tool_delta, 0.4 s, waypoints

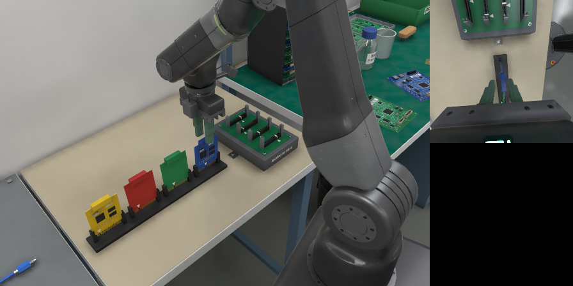R -53 605 761, 0 100 -1, 66 -1 -75, 28. Camera 733, -3 64 77, 100 5 0

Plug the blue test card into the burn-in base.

R500500520500500500500
